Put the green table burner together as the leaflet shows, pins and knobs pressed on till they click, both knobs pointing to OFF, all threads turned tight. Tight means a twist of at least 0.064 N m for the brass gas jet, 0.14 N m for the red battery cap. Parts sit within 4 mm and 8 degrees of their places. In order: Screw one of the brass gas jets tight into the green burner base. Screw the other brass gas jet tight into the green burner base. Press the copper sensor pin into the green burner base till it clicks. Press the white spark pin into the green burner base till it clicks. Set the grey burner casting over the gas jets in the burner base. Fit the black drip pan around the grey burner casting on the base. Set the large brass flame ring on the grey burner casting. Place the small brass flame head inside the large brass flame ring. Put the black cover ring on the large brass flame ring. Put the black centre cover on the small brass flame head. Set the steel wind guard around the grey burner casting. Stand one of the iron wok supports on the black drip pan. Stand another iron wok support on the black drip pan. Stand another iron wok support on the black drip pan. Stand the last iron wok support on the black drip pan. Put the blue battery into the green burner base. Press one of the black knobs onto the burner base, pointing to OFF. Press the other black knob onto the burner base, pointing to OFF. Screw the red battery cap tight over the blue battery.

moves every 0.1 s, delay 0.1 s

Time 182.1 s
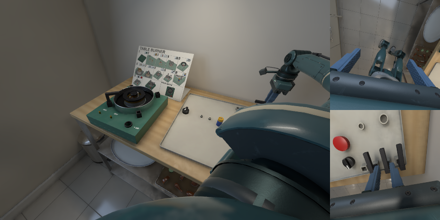C540 R633595379500600500543500590022e610537309 L408533243499600501549500587110e394499172 E459540

R500506500501499500500
R501513500
R501517500500499500500
R501517500
R500515500
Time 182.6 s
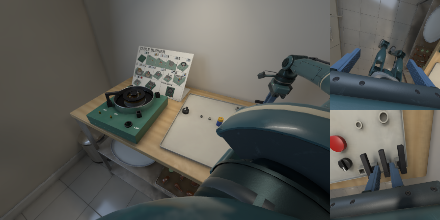C540 R634600380500600500542500591022e610537309 L408533243499600501549500587110e394499172 E459540

R500512500
R500507500
hold
hold
R500500500500500500478
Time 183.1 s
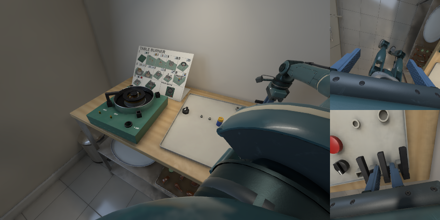C540 R634604380500600500542500591022e610538309 L408533243499600501549500587110e394499172 E459540

hold
hold
hold
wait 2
R500488500
R500476500
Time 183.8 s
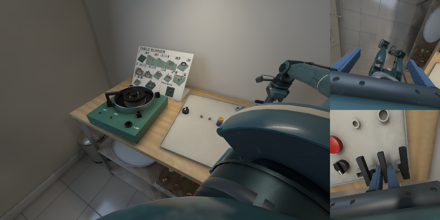C540 R634604380500600500542500591011e610538309 L408533243499600501549500587110e394499172 E459540

R500462499
R497454499
R484454498500502500500
R468461498500504500500
R452475497500507500500e505501490
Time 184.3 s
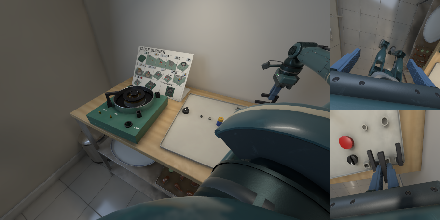C540 R631585379500600500543500590011e611535307 L408533243499600501549500587110e394499172 E459540

R440489496500509501500e504503493
R434497496500509501500
R433500496499509500500
R432499496499509501500
R431499496499509501500
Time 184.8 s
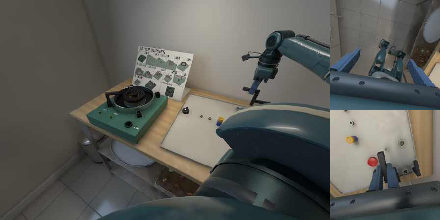C540 R601578378501600501556499583011e612534304 L408533243499600501549500587110e394499172 E459540

R432499496500509501500
R432499496500509501500
R433499496499510501500
R433499496499510501500
R433499496500509500500
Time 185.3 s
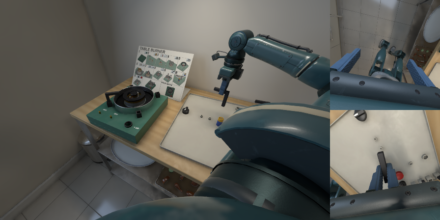C540 R565578375500600500569500572011e607536314 L408533243499600501549500587110e394499172 E459540

R433499496500509500500
R433498496500509501500
R434498496500510501500
R434498496500510500500e457506535
R433499496500509500500e452504532
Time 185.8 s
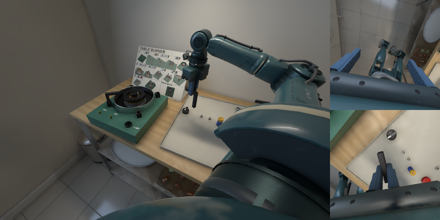C540 R533578374500600500579500561011e590541333 L408533243499600501549500587110e394499172 E459540

R433498496500509500500e448502529
R434498496500510501500
R434497496500510501500
R434498496500509500500
R436499496500508500500
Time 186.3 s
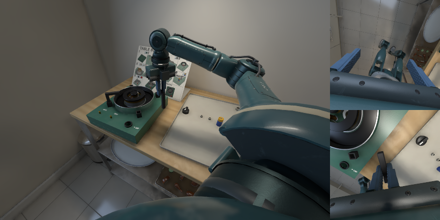C540 R494577371500600500590500544011e562542348 L408533243499600501549500587110e394499172 E459540

R442500496500508501500
R459506497500506501500
R478511499
R492509501500501501500
R499503501
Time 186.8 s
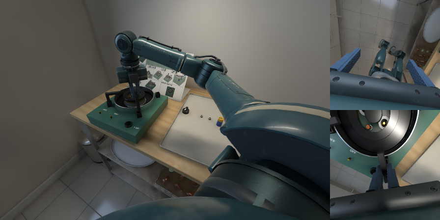C540 R469580370500600500594500534011e538543350 L408533243499600501549500587110e394499172 E459540

hold
hold
R500505500502500500500
R501511500504500500500
R501514500
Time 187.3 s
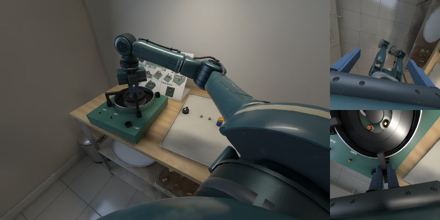C540 R468581370500600501594500533011e538544350 L408533243499600501549500587110e394499172 E459540

R501514501501501500500
R500514500
R500512500500500500500
R500507500
hold
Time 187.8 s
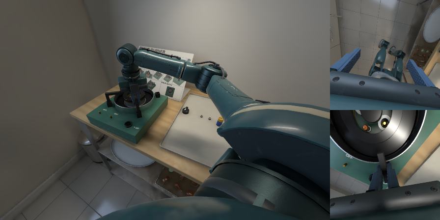C540 R469588370500600504595499533011e540547350 L408533243499600501549500587110e394499172 E459540

hold
R500501500500500500510
R500501500500500500508
hold
hold
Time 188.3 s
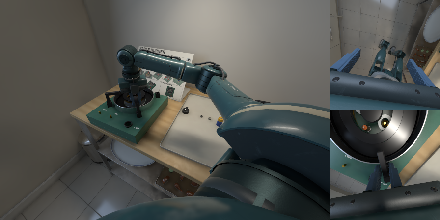C540 R468589370500600504594499533019e540547350 L408533243499600501549500587110e394499172 E459540

R500494500
R500484500e498489501
R508473500500499500500
R521466500500497500500
R538473500500495500500
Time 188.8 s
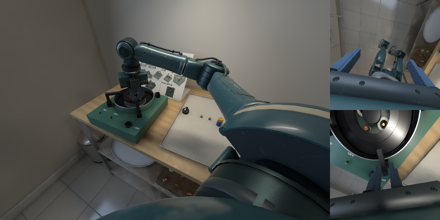C540 R471582370500600504594499534019e541544350 L408533243499600501549500587110e394499172 E459540

R553489500499492500500
R563502500499491500500
R565506500500491500500
R565507500500491499500
R565507501499491499500
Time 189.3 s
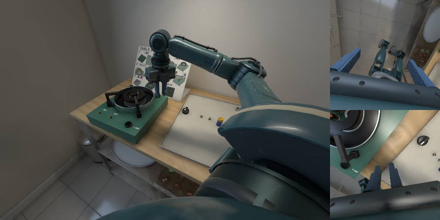C540 R497578370499600504589500546019e566543346 L408533243499600501549500587110e394500172 E459540

R565508500499490499500
R565508500499490500500
R564507500499491500500
R564507501500491499500
R565507500500491499503
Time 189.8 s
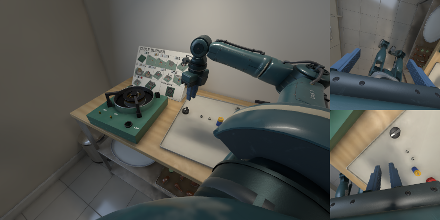C540 R535582370498600502579500562019e595540329 L408533243499600501549500587110e394500172 E459540

R565507500500491499500e530491461
R565507501499491500500e525494462
R564507501499490500500
R565507500500490499500
R565507500500491499500
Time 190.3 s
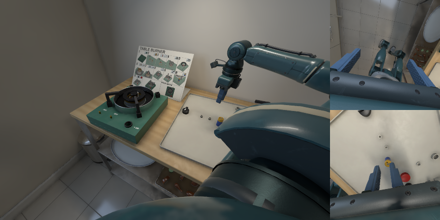C540 R570585370498600501567500574022e610535308 L408533243499600501549500587110e394499172 E459540

R565507501500491499500
R565507501500490499500e507499481
R565508500500490499500e505501486
R564508500500491499500e503501491
R563507501500491499500e501501497
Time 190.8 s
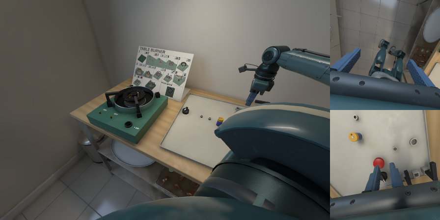C540 R604589370499600500553500585022e615533296 L408533243499600501549500587110e394499172 E459540

R560506501500491499500e500503501
R548508500500493499500
R530512500500495499500
R515511501
R505506502
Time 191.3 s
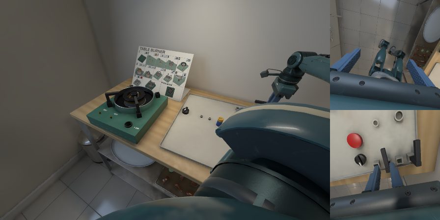C540 R629594370500600500543500590022e615534296 L408533243499600501549500587110e394500172 E459540

hold
hold
hold
R498506500
R498513500501499500500
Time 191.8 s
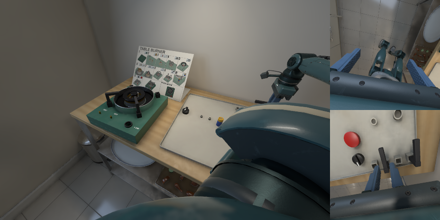C540 R630595370500600500542500591022e615535297 L408533243499600501549500587110e394500172 E459540

R498517500
R499517499
R500515500
R500512500
R500507500
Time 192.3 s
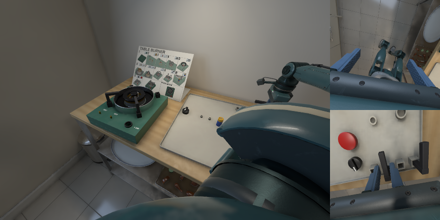C540 R629603370500600501542499591022e615536297 L408533243499600501549500587110e394500172 E459540

hold
hold
R500500500500500500478
hold
hold
hold
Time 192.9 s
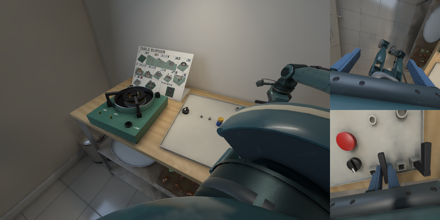C540 R629605370500600501542499591012e615536297 L408533243499600501549500587110e394500172 E459540

hold
hold
R500488500
R500475500
R497461500
R490454502500498500500
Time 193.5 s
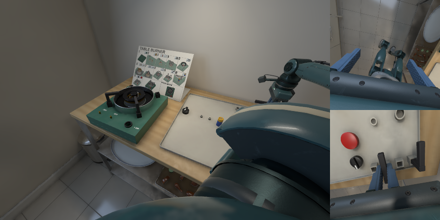C540 R629598370500600501542499591011e615535297 L408533243499600501549500587110e394499172 E459540

R471460507500495500500
R452474512499493500500
R440487515499491500500
R435494516500490500500
R433496516500490500500
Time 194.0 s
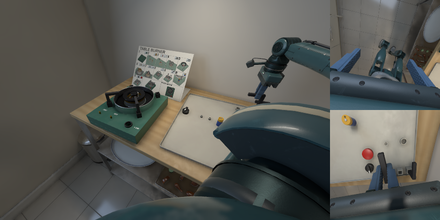C540 R607583376500600500531500595011e614532300 L408533243499600501549500587110e394499172 E459540

R433496516500490500500e487510530
R434497516500490501500
R434496516500490501500
R434496516500490500500
R433497516500490500500
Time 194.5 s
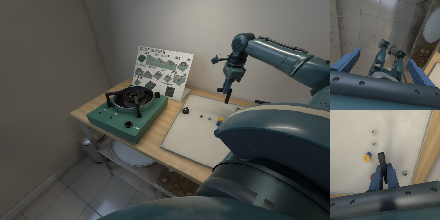C540 R575581383500600500515500599011e606536315 L408533243499600501549500587110e394499172 E459540

R433497516500490500500
R434497516500490500500
R434496516500490500500
R434496516500490500500
R434496516501490500500
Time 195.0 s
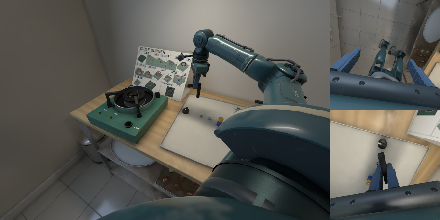C540 R540580392500600499496501600011e586542336 L408533243499600501549500587110e394499172 E459540

R434496516501489500500e445499526
R433496516500489500500
R434496516500490500500
R436497515500491500500
R441498514501491501500
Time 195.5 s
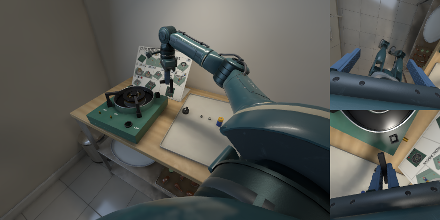C540 R501578401501600499476501597011e555542349 L408533243499600501549500587110e394499172 E459540

R457504510501493501500
R476509507501496500500
R491508504
hold
hold
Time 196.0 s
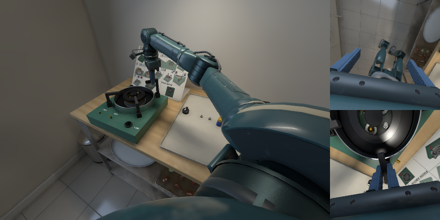C540 R485581405500600500467501595011e533540350 L408533243499600501549500587110e394499172 E459540

hold
R501505501499500502500
R501510501499500503500
R501513501
R500513500500500501500
R500514500
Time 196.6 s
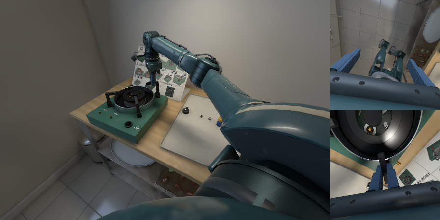C540 R485584406498600499467500595011e534542350 L408533243499600501549500587110e394499172 E459540

R500512500
R500507500
hold
hold
R500500500500500500510
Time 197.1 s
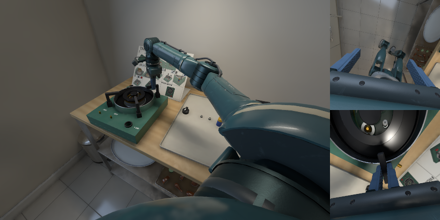C540 R486589406497600499467500595011e535545350 L408533243499600501549500587110e394499172 E459540

R500500500500500500508
hold
hold
R500494500
R500484500
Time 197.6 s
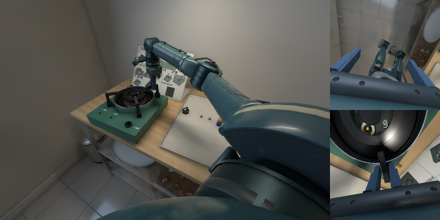C540 R486589406497600499467500595019e535545350 L408533243499600501549500587110e394499172 E459540

R508473499500501500500
R522467497500503499500
R539473497501506499500e537491501
R554490496501508498500e551498498
R563503495500509498500
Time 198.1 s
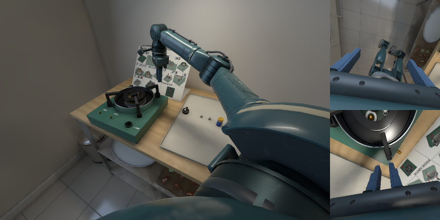C540 R497576405498600500473499596019e543540350 L408533243499600501549500587110e394500172 E459540

R566508494500510497500
R565508494500510497500
R565508493500510497500
R565508494500510498500
R565508494499509498500
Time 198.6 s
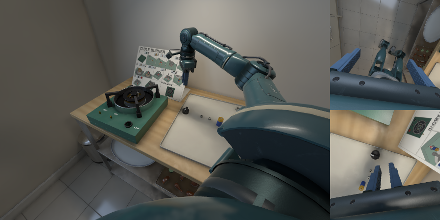C540 R532580401503600501491499600019e572543344 L408533243499600501549500587110e394500172 E459540

R565508494499509497503
R565508494500510497500
R565508494500510497500
R565508494500510497500
R565508494499510497500
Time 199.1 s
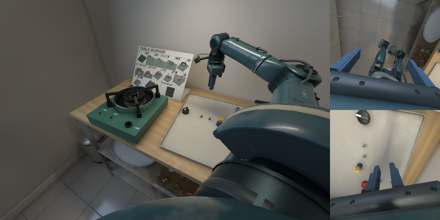C540 R566584398508600500509500600022e591541332 L408533243499600501549500587110e394500172 E459540

R565508494499509498500
R565508493500509498500
R565508493500510497500
R565508494499510497500
R565508494499510497500
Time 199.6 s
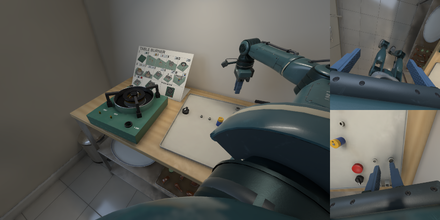C540 R601588395512599497527500596022e601537322 L408533243499600501549500587110e394500172 E459540

R563508494500510497500
R561508494499509497500
R549509495499507498500
R530513497500504498500
R515512499500502498500
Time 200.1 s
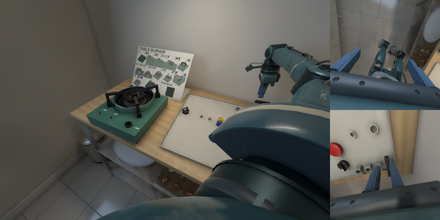C540 R630592391515599493541500591022e600538323 L408533243499600501549500587110e394500172 E459540

hold
hold
hold
hold
R500511501500500501500
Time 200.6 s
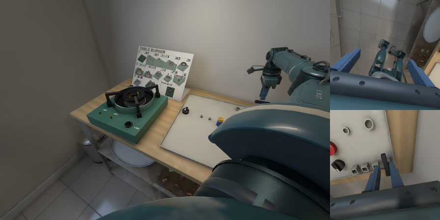C540 R634595391516598493542500591022e599539325 L408533243499600501549500587110e394500172 E459540

R500521501
R500524501
R500519500
R500511500
hold
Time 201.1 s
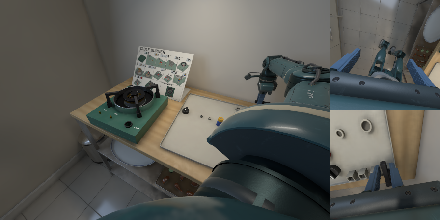C540 R634604391515599493542500591022e598540326 L408533243499600501549500587110e394500172 E459540

R500500500
R500500500500500500478
hold
R500500500
hold
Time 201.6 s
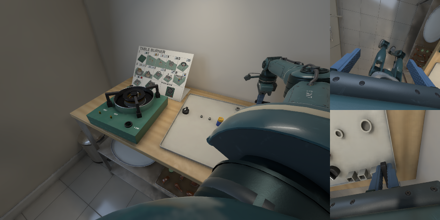C540 R634604391515599493542500591012e597541326 L408533243499600501549500587110e394500172 E459540

hold
hold
R500489500
R500477500
R499463499
R495455499500498500500
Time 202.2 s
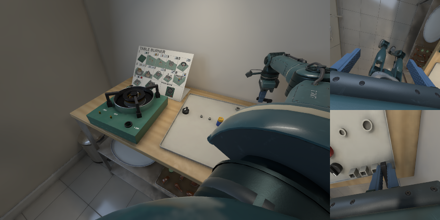C540 R634598391515599493542500591011e598540326 L408533243499600501549500587110e394499172 E459540

R482456499500492500500e511495488
R466462499500486500500e513497484
R450475498500480499500
R440486498500476500500
R436493497500475500500
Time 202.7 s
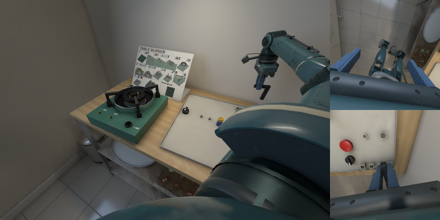C540 R617580391517598497520499598011e603537319 L408533243499600501549500587110e394499172 E459540

R435494498500474500500
R434493498499474500500
R433493498499474501500
R434493499500474501500
R435493499500474500500
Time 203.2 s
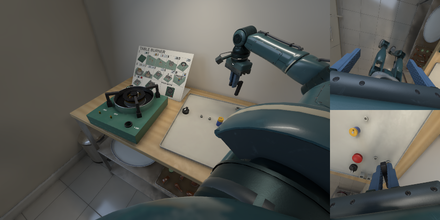C540 R583576390517599505473500596011e603537319 L408533243499600501549500587110e394499172 E459540

R434493498500474500500
R434493498500474500500
R435493498500475500500
R435493498500475500500
R435493498500474500500
